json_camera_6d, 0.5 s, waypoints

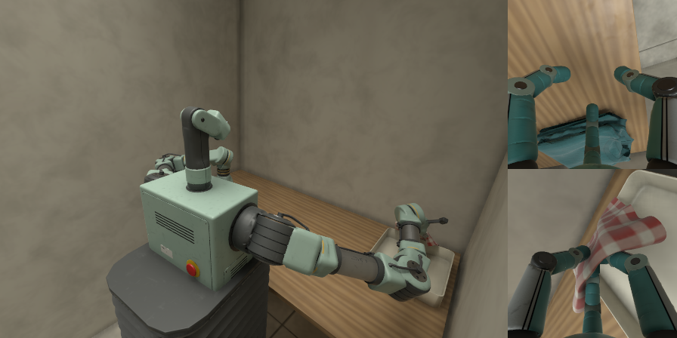R 680 245 982, 62 36 70, -44 89 -6, 2, tips 0 -11 146, 5 5 143, -7 5 144. L -146 165 1167, -2 94 35, -57 28 -77, 60, tips 0 38 147, 33 -19 146, -32 -19 146. Base. Camera 1531, 2 -93 -36
{"right": {"position": [0.680, 0.245, 0.982], "rotation": [0.651, 0.274, -0.708, -0.444, 0.894, -0.063], "gripper": 0.002, "thumb": [0.000, -0.011, 0.146], "index": [0.005, 0.005, 0.143], "middle": [-0.007, 0.005, 0.144]}, "left": {"position": [-0.146, 0.165, 1.167], "rotation": [0.822, 0.219, -0.526, -0.569, 0.278, -0.773], "gripper": 0.060, "thumb": [0.000, 0.038, 0.147], "index": [0.033, -0.019, 0.146], "middle": [-0.032, -0.019, 0.146]}, "base": [0.000, 0.000, 0.000]}

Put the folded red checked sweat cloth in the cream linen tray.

{"right": {"position": [0.608, 0.364, 0.952], "rotation": [0.699, 0.264, -0.664, -0.635, 0.657, -0.408], "gripper": 0.000, "thumb": [0.000, -0.002, 0.141], "index": [-0.002, -0.001, 0.139], "middle": [0.002, -0.002, 0.139]}, "left": {"position": [-0.146, 0.165, 1.167], "rotation": [0.822, 0.220, -0.526, -0.569, 0.278, -0.774], "gripper": 0.059, "thumb": [0.000, 0.038, 0.146], "index": [0.033, -0.019, 0.146], "middle": [-0.032, -0.019, 0.146]}, "base": [0.000, 0.000, 0.000]}
